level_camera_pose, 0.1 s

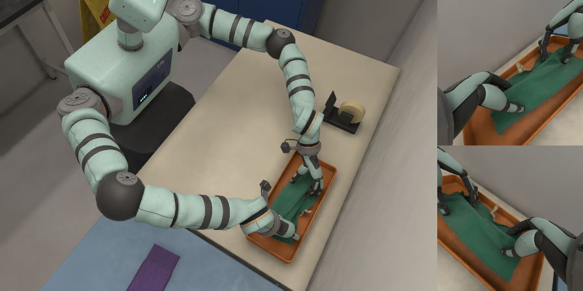R 159 853 270, -2 92 39, 88 20 -43, 36, tips 11 30 105, 20 68 106, 3 89 105. L 232 853 389, -35 93 -15, -73 -17 66, 48, tips 16 -20 108, 18 -74 106, 4 -88 106. Base. Camera 883, -1 85 52, 100 1 0
R540713318498592539588520457036t500500500i500500500m500500500 L558713347465593485427483566048t500500500i500500500m500500500 B500500500

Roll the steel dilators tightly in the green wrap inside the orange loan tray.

R539714318498592539588521457021t498511496i499489499m501500500 L556714348465593486427482566033t498493499i500506500
